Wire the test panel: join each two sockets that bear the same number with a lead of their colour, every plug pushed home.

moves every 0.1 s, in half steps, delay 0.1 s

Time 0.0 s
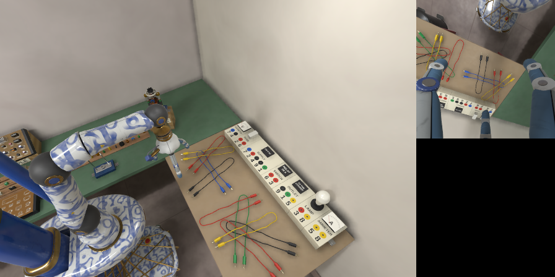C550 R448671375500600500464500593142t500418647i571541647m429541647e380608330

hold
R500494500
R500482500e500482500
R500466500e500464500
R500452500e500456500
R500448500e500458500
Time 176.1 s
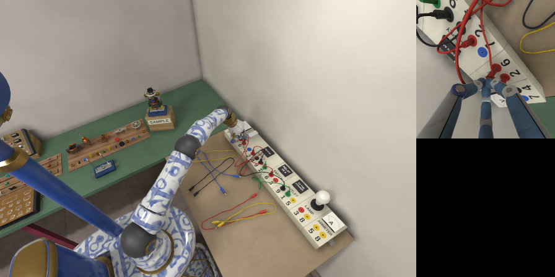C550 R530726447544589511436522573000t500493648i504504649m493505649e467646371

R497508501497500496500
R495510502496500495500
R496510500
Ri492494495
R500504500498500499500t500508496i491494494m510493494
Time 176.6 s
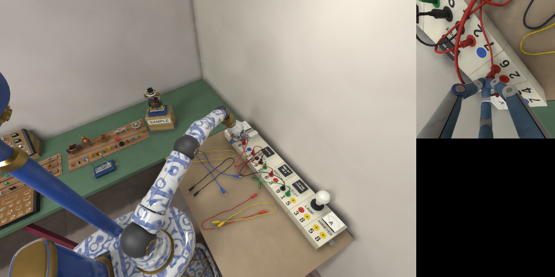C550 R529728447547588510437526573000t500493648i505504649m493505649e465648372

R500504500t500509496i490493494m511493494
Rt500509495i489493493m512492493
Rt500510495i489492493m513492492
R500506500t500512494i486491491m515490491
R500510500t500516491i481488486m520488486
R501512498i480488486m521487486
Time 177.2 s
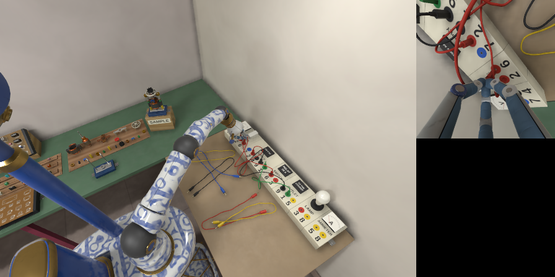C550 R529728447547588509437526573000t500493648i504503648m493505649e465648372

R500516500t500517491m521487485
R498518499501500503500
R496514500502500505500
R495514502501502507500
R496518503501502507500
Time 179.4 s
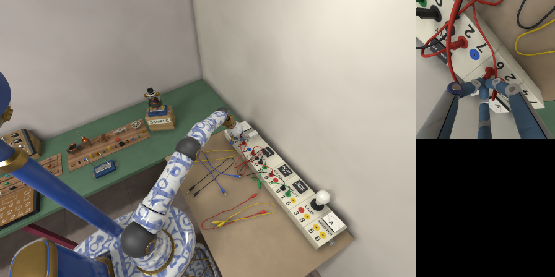C550 R528732448543590510436522574005t500489647i507505646m490504646e466651372

Rt500497500i509504500m497503500
Ri506503500
Rt500501500
hold
R500498500i500501501
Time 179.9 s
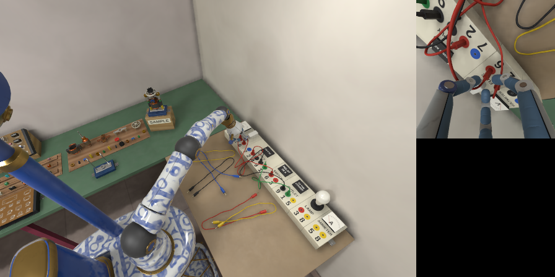C550 R528730448543590510436522574024t500481647i520511646m484510646e466650372

R490476497i499500501
R474448493i498500501
R453436485499502513500i497499500
R437442481495504529500
R428458476494506540500i498499500
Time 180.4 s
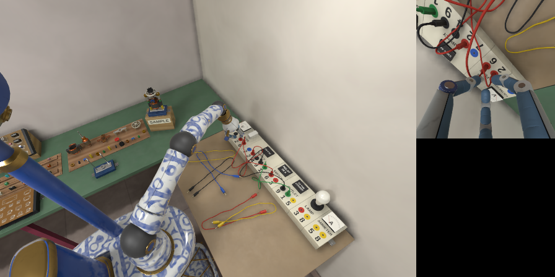C550 R520719446537592510436518574022t500482647i518510647m484510646e464640370

R421476474494506547500i499499500
R421490474492508551500
R424498476491508552500
R428508476493506553500
R431512476496506553500
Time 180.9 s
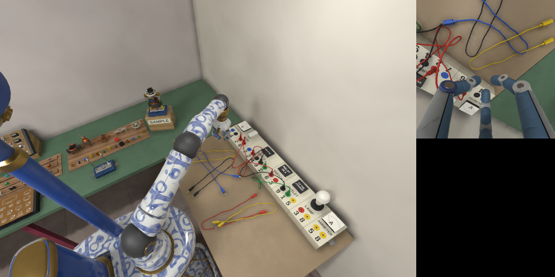C550 R498716439495600503438495578021t500482647i516509647m484510646e469636365

R431518476494508552500
R430524477493508553500
R431532480493508553500
R431540480494508552500
R433550481495506550500
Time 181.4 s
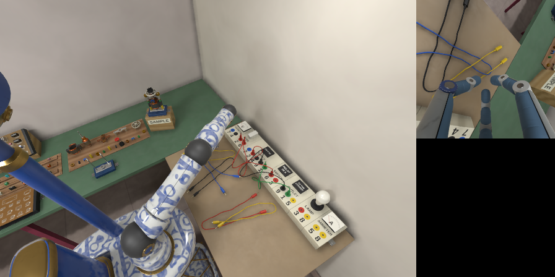C550 R478722433450587500452473584021t500482647i516509647m484510646e477643362

R436562483494506547500
R447566489495504534500
R456562492498504520500
R469550494500502509500
R481536497
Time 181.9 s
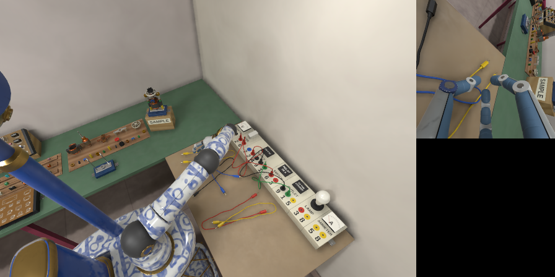C550 R462738430426567500466463587021t500482647i516509647m484510646e483658362

R491522500
R496510500
hold
hold
hold
R485510498500502500500
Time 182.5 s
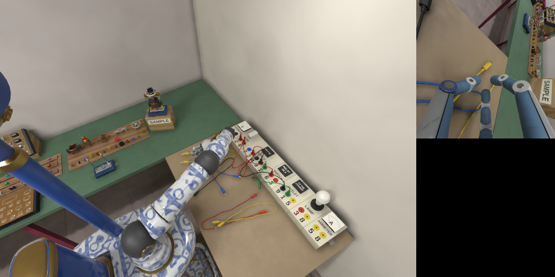C550 R460742430426567499466463586021t500482647i516509647m484510646e483661363

R468522496500504500500
R463532496502504501500
R465538497502504501500
R474536497500504500500
R485528498
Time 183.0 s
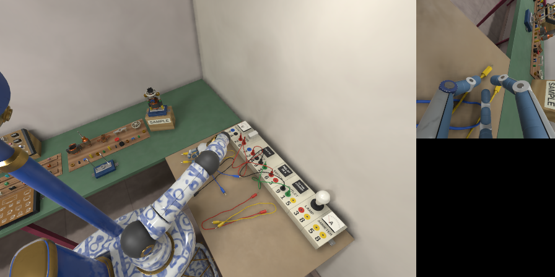C550 R452749429425567502469462587021t500482647i516509647m484510646e483661362

R493520501
R497514501t500503500i497499500m502499500
R500508500t500505500i496498500m504498500
R500506500t500505500i496497500
Rt500505500i496497500m504498500
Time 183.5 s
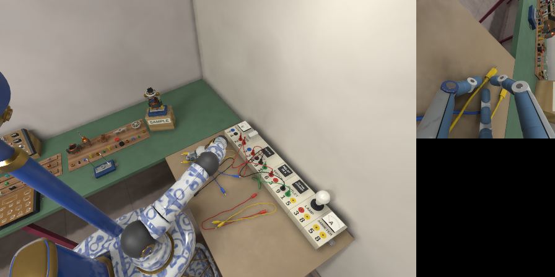C550 R450754429426567502469463588017t500485646i514509647m485509646e483664363

R500504500t500504500i495497500m504497500
Rt500504501i495497500
Rt500504501i495497500m503497501
Rt500504500i495497499m504497500
Rt500505500i494497500m505496500
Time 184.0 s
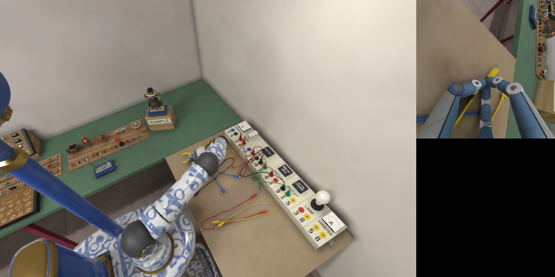C550 R450755429426567502469463588003t500492647i508504647m491507647e483665363

Rt500506499i494497499m506496499
Rt500507499i493496499m506495499
Rt500505497i494496496m506495496
R496496500t500509495i488492493m511492493
R494486499t500512494i486491491m513491492
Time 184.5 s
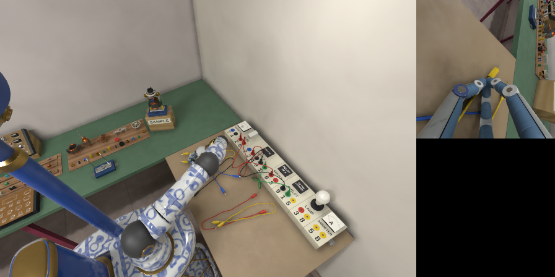C550 R450754429426567503469463588000t500494649i506504649m492506649e483664363

R493472501t500511495i488492493m512492493
R491460500t500508496i491494495m509494495
R489456499
R491460500
R493472501
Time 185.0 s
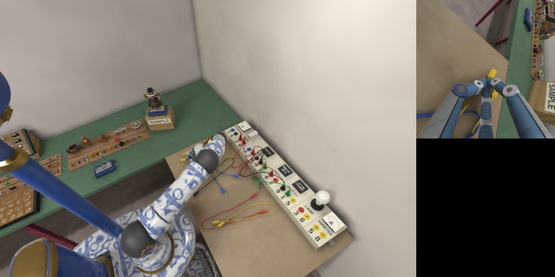C550 R448747429426567503469463588000t500494648i506504649m493505648e483657362

R496486500
R499494502
R500498500
hold
hold
